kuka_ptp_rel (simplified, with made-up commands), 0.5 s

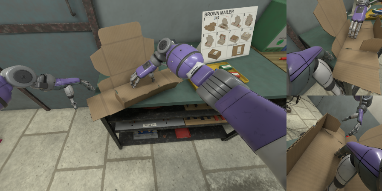R joints 90 13 -54 43 89 -79 -91, 608 -44 14, 14 6 -99, -27 96 2, 96, tips 15 -13 122, 21 105 124, 4 107 125, -13 107 122. L joints 82 66 -69 96 97 -47 -1, 509 245 43, -18 -29 -94, -90 44 4, 96, tips 15 12 123, 21 -106 124, 4 -106 126, -13 -107 121. Torso joints 433. Base. Head -5 51. Camera 159 -6 460, 63 -5 -78, -8 -100 0

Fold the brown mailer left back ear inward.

R: PTP_REL {A1 -0.04, A2 0.06, A3 -0.01, A4 0.20, A5 -0.02, A6 0.02, A7 0.13}
R: GRIP(89.1)
R: SET_index({index_x -0.7, index_y 0.6, index_z -1.2})
L: PTP_REL {A1 1.70, A2 -2.16, A3 -4.55, A4 7.04, A5 -11.14, A6 4.46, A7 7.90}
